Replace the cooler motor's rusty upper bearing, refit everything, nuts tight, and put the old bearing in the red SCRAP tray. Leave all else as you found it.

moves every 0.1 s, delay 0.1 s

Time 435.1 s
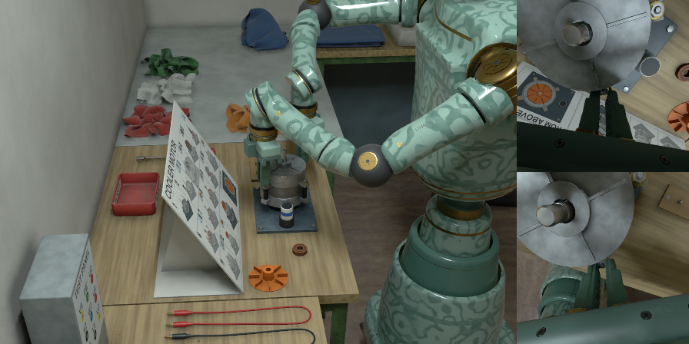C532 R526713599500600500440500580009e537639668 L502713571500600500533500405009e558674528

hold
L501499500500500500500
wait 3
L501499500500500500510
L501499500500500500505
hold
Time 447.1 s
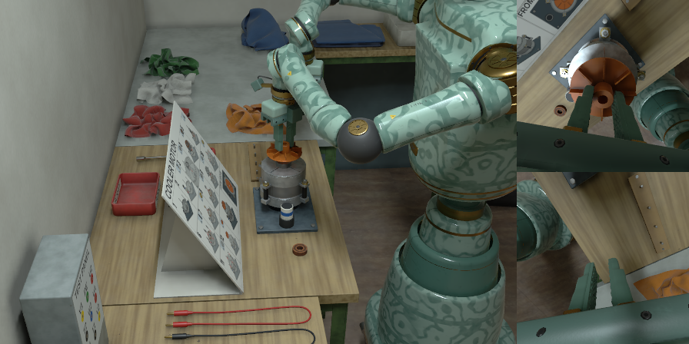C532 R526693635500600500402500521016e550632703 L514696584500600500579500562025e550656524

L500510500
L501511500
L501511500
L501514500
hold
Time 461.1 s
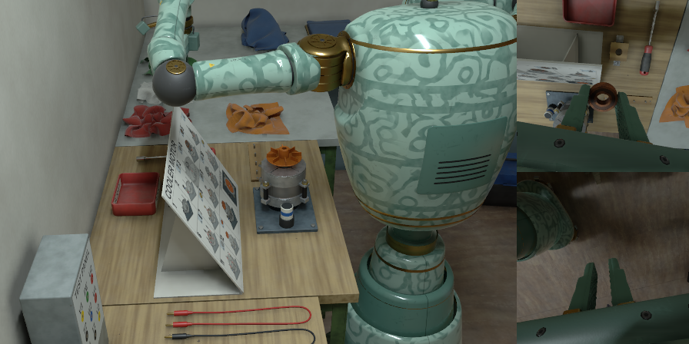C532 R609693678500600500503500600016e680631667 L452661606500600500510500599033e458631537

B500503491
hold
hold
hold
hold
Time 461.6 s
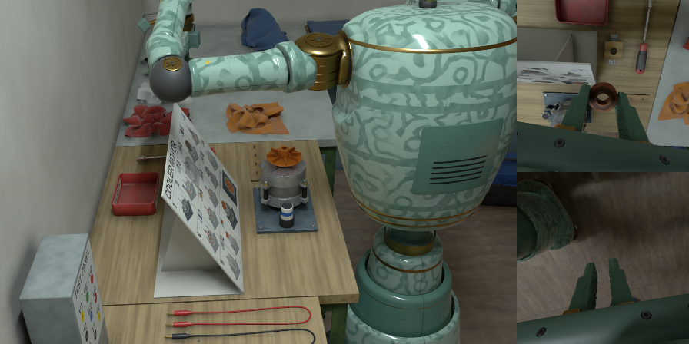C532 R611693677500600500506500600016e682631664 L452660609500600500512500599033e456631542

L494500494
L487500488
L481499481e507495483
L476499477500499500500e508492481
L474500476e508495482
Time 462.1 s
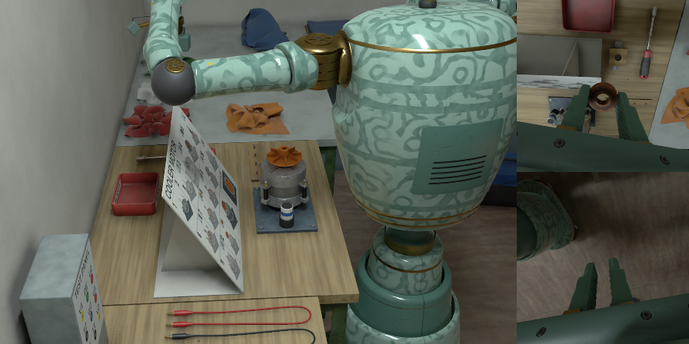C532 R611693677500600500506500600016e682631664 L445661603500600500512500599033e458630537

L475500478
L481499482
L487499487
L493499493
hold
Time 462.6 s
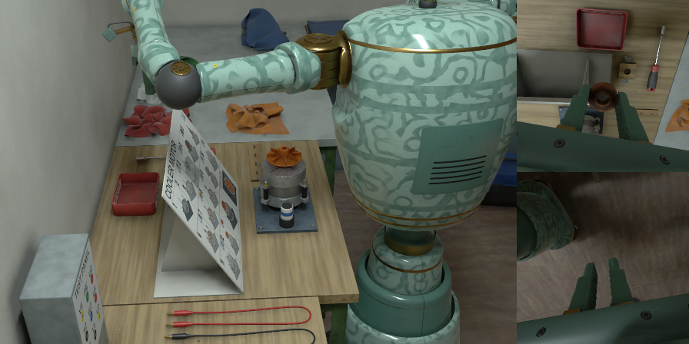C532 R611693677500600500506500600016e682631664 L435660594500600500512500599033e461629530

hold
hold
hold
L494503499
L486507498
L478511498
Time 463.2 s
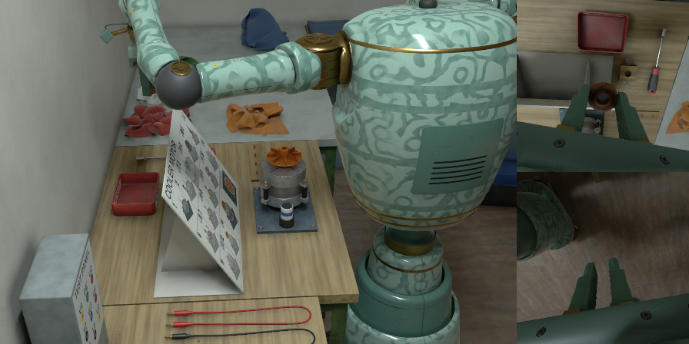C532 R611693677500600500506500600016e682631664 L433662593500600500512500599033e461629530

L472514497500499501500
L468520496
L466526496
L472533497
L481540498
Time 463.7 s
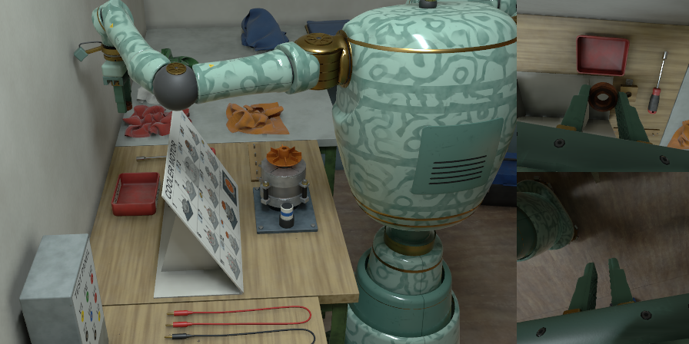C532 R611693677500600500506500600016e682631664 L416673591501600500511500599033e459631534

L490544499e499508501
L497545499e500508499
L500546500e500506500
Re499501500 L500546499e499505503
L501543499
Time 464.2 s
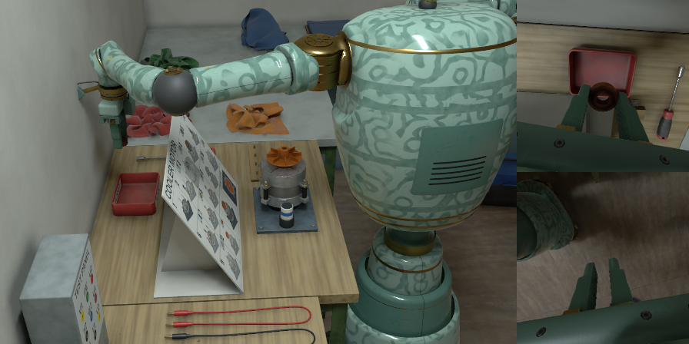C532 R611693677500600500506500600016e682632664 L413698591500600499510501599033e458635536

L501538500
L501532500
L500524500
L501512500500501500500
L501503499
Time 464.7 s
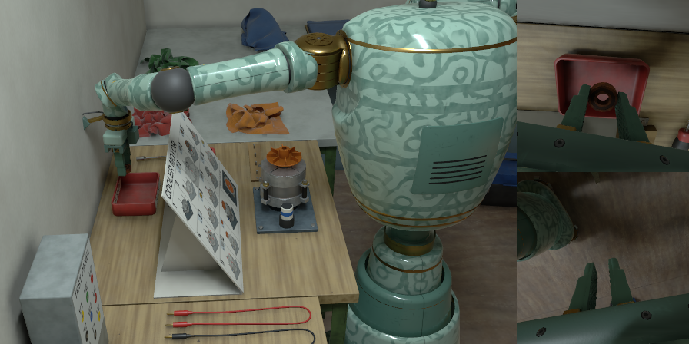C532 R611693677500600500506500600016e682632664 L412716591500600499511501599033e457635540

hold
hold
L500507500
L500516500
L500524500
L501529499
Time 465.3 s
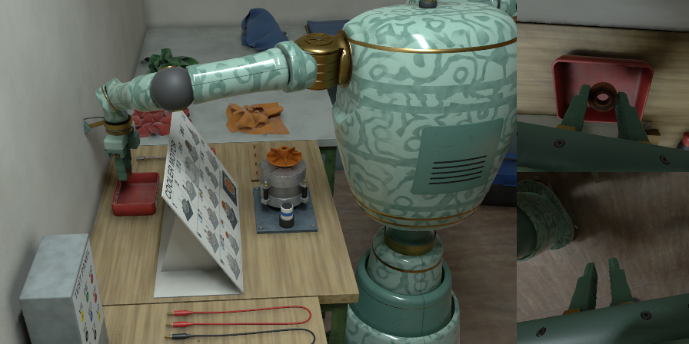C532 R611693677500600500506500600016e682632664 L412720591500600500511500599033e456635542

L501528500
L500525500
L500519499
L500513499
L500508499
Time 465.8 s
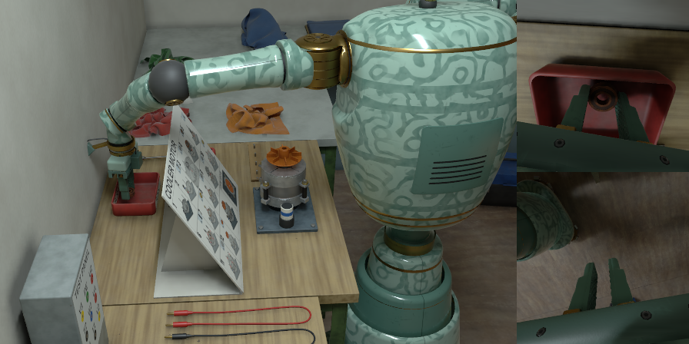C532 R611693677500600500506500600016e682632664 L413735591500600500511500599033e454636551

L501505500
L501504500
L500503499
L500503499
hold
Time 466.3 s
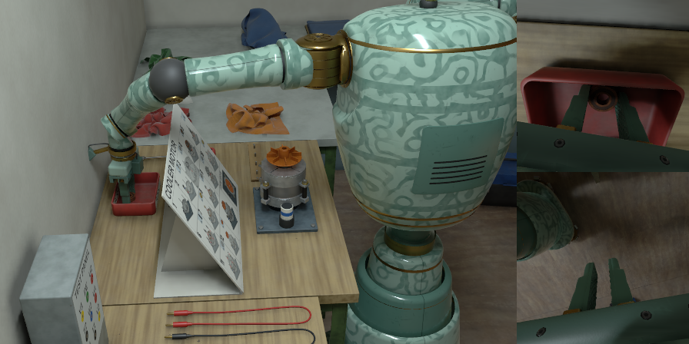C532 R611693677500600500506500600016e682632664 L413737591500600500511500599033e453636553

hold
L499500500
hold
hold
hold
L501501500500500500511
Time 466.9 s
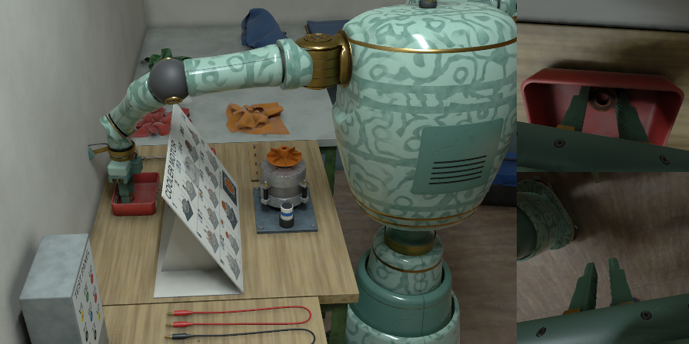C532 R611693677500600500506500600016e682632664 L412737591500600500511500599033e453636553

hold
hold
L500500499
hold
L501495500
L501488500
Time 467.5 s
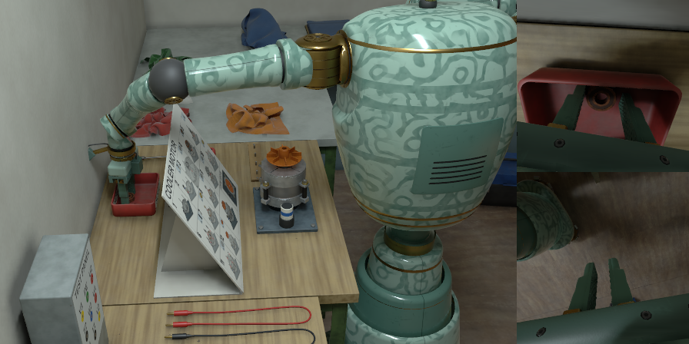C532 R611693677500600500506500600016e682632664 L412737591500600499511501599044e453636553

L500478499
L501469500
L501460500
L500452500
L500448500
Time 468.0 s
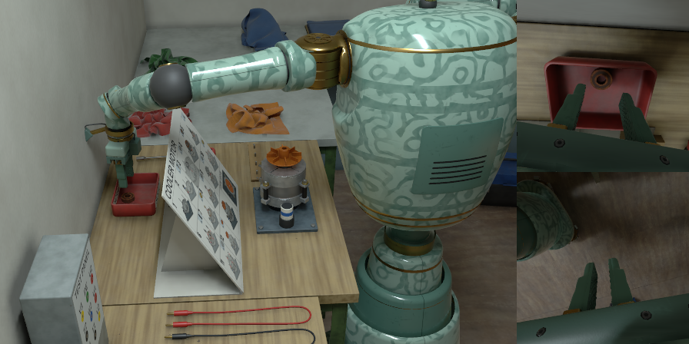C532 R611693677500600500506500600016e682632664 L413721591500600500511500599044e456635543

L500448500
L500448500
L500448500
L500448500
L500448499500499499500
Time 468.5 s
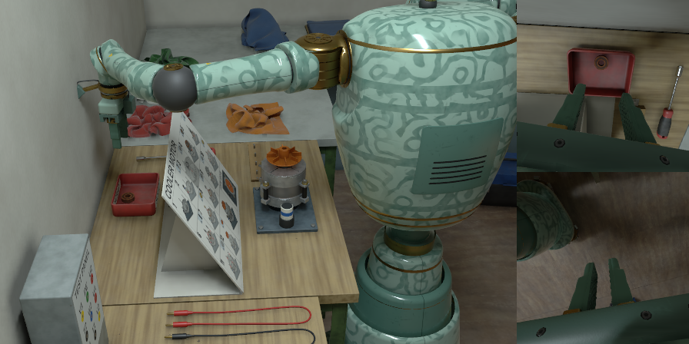C532 R611693677500600500506500600016e682632664 L413692591499600500511500599044e458632535

L501448499
L502448500e498496505
L511452501
L523459502
L537473502
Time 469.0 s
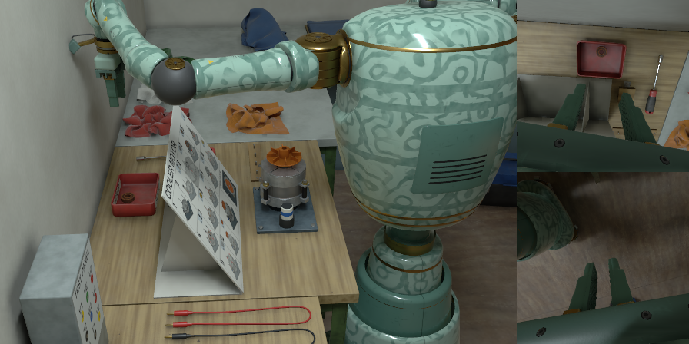C532 R611693677500600500506500600016e682631664 L416664591500600501511499599044e458629536

L547488503
L552497503e509496483
L554500503e509498484
L554500504e507496489
L554500503e506494492
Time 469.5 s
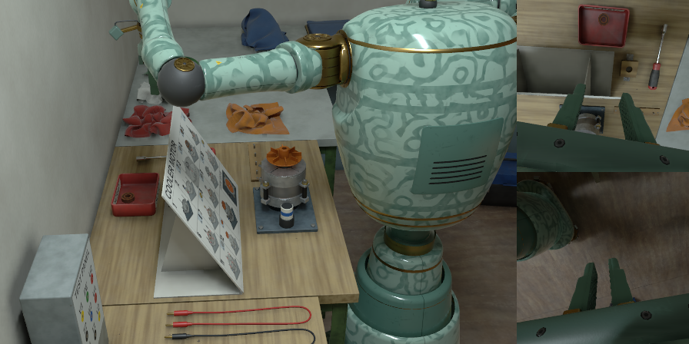C532 R611693677500600500506500600016e682632664 L442659593498600500511500599044e463626527

L549501502500500498500e505494493
L541500502e503494496
L532500502e501496499
L524501502e500497501
L514500501e499500502
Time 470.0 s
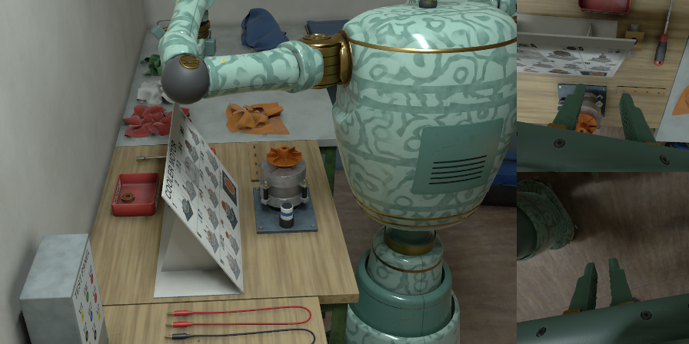C532 R611693677500600500506500600016e682632664 L463659594499600500511500599044e465623524

Le500499501
hold
hold
hold
hold
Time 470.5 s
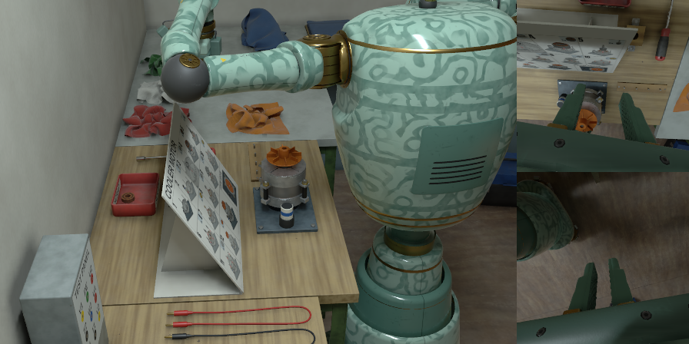C532 R611693677500600500506500600016e682632664 L466659594500600500511500599044e465622524

hold
hold
hold
hold
hold
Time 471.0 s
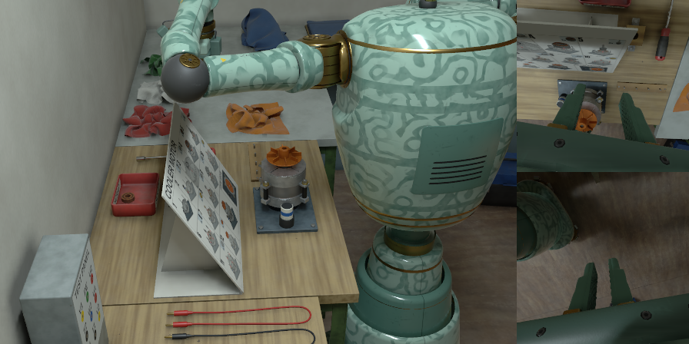C532 R611693677500600500506500600016e682632664 L466659594500600500511500599044e465622524

done
